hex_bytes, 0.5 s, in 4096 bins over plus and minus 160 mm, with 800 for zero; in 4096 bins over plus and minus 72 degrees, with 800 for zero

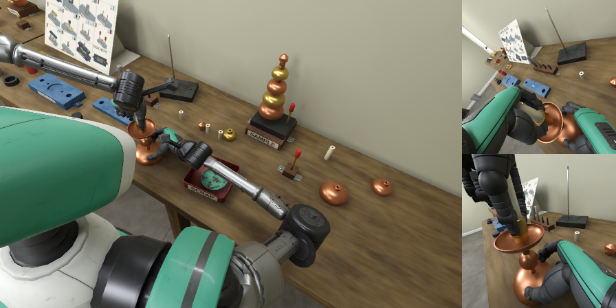R -216 682 548, -75 66 2, -7 -12 99, 57, tips 18 10 125, 23 81 125, 9 84 125, -10 41 61, -21 40 55. L -230 565 549, 0 100 0, 48 0 -88, 21, tips 14 -29 124, 24 -64 126, 6 -65 125, -10 -41 59, -22 -40 53. Base. Camera 717, 5 79 62, 100 -6 0

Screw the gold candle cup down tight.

8008008008008008008E180C82C7F58007FD80080A7E87F68018007F38088007F27FC81A8057EE805E47EF18008008008008008008008008008027FE7EC7FE7FD7F4800800800
